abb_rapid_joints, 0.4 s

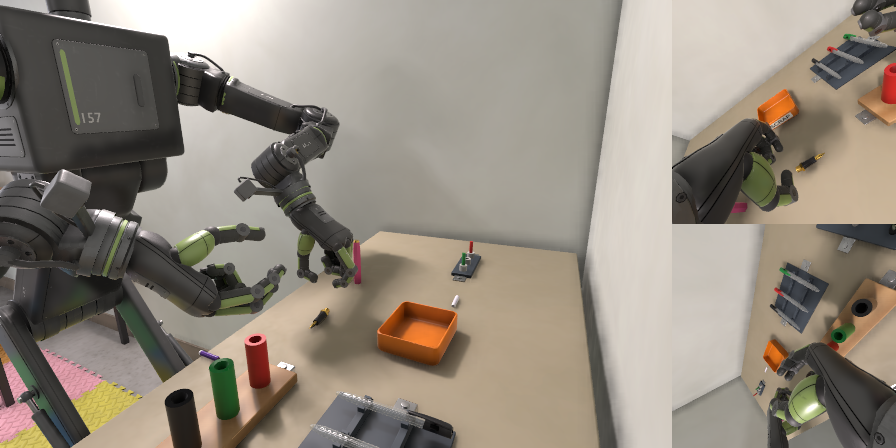R joints 11 31 -14 110 64 -55 114, 504 -112 935, 34 94 6, 50 -12 -86, 34, tips 15 22 124, 24 71 126, 6 71 125, -10 40 66, -22 39 59. L joints 64 31 -91 106 28 -73 86, 479 63 814, -1 -6 -100, -100 0 1, 17, tips 16 -25 106, 17 -69 108, 6 -44 75, -10 -40 66, -21 -39 60. Torso joints 417. Base. Camera 786 -435 1087, -47 84 -27, 88 48 -4
T_ROB_R: MoveAbsJ [10.9,30.6,-13.6,110.4,63.6,-55.2,114.1], vmax, fine, tool0;
T_ROB_R: g_MoveTo 33.9;
T_ROB_R: Set_thumb [14.7,22.4,124.2];
T_ROB_R: Set_index [23.6,71.1,125.8];
T_ROB_R: Set_middle [6.0,71.5,125.2];
T_ROB_R: Set_ring [-10.0,40.1,65.7];
T_ROB_R: Set_little [-21.7,39.3,59.4];
T_ROB_L: MoveAbsJ [63.7,31.3,-91.4,106.1,27.6,-73.4,86.0], vmax, fine, tool0;
T_ROB_L: g_MoveTo 16.6;
T_ROB_L: Set_thumb [16.5,-24.8,106.1];
T_ROB_L: Set_index [17.2,-69.3,107.9];
T_ROB_L: Set_middle [6.2,-43.6,74.7];
T_ROB_L: Set_ring [-10.0,-40.1,66.2];
T_ROB_L: Set_little [-21.3,-39.0,60.1];
Set_torso [417.5];
Set_base [0.0,0.0,0.0];

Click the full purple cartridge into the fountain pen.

T_ROB_R: MoveAbsJ [14.8,29.2,-7.7,92.2,98.4,-64.7,97.0], vmax, fine, tool0;
T_ROB_R: g_MoveTo 34.2;
T_ROB_R: Set_thumb [14.6,22.7,124.2];
T_ROB_R: Set_index [23.6,71.2,125.8];
T_ROB_R: Set_middle [6.0,71.8,125.5];
T_ROB_R: Set_ring [-10.0,40.1,65.8];
T_ROB_R: Set_little [-21.5,39.3,59.5];
T_ROB_L: MoveAbsJ [63.3,31.2,-91.6,105.9,26.7,-73.0,86.1], vmax, fine, tool0;
T_ROB_L: g_MoveTo 16.9;
T_ROB_L: Set_thumb [16.5,-24.0,106.3];
T_ROB_L: Set_index [17.2,-69.9,107.8];
T_ROB_L: Set_middle [6.2,-43.6,74.9];
T_ROB_L: Set_ring [-10.0,-40.2,65.4];
T_ROB_L: Set_little [-21.1,-39.0,60.1];
Set_base [0.0,0.1,0.0];
